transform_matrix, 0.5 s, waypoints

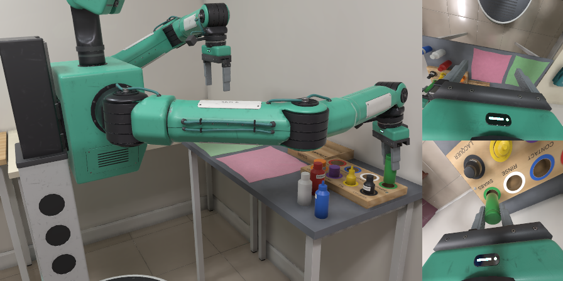R 783 -432 95, 13 -6 -99, 34 94 -1, 31. L 421 -48 317, 0 0 -100, 0 100 0, 110. Base. Camera -132 -1101 546, 42 85 -33, 89 -46 -5
right matrix: -0.929 0.344 0.134 0.783 0.339 0.939 -0.058 -0.432 -0.146 -0.008 -0.989 0.095; gripper: 0.031
left matrix: -1.000 -0.001 -0.001 0.421 -0.001 1.000 0.001 -0.048 0.001 0.001 -1.000 0.317; gripper: 0.110
base: 0.000 0.000 0.000

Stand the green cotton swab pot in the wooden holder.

right matrix: -0.929 0.344 0.134 0.782 0.339 0.939 -0.058 -0.431 -0.146 -0.008 -0.989 0.081; gripper: 0.021
left matrix: -1.000 -0.001 0.000 0.421 -0.001 1.000 0.000 -0.048 0.000 0.000 -1.000 0.317
